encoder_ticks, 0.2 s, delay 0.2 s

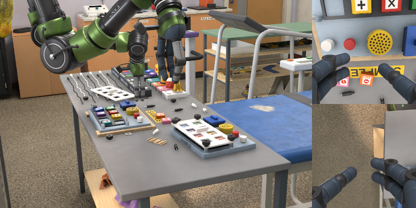R joints 41 10 121 -28 -100 -146, 379 -548 1151, 0 0 -100, -4 100 0, 20, tips 0 -19 145, 12 18 147, -12 18 147. L joints -23 6 84 -38 -99 -78, 476 122 908, -1 -2 -100, 15 99 -2, 41, tips 0 29 145, 12 -28 147, -12 -28 147. Torso joints 799. Base. Camera 47 -1457 1387, 29 91 -30, 95 -31 -3
2515,2166,3421,1727,914,389,20,0,-19,145,12,18,147,-12,18,147,1785,2114,3004,1617,920,1155,41,0,29,145,12,-28,147,-12,-28,147,799,0,0,2048

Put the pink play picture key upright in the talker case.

2516,2165,3423,1728,913,388,20,0,-19,145,12,18,146,-12,18,147,1756,2293,2806,1618,948,1163,41,0,29,145,12,-29,147,-12,-28,147,799,0,0,2048
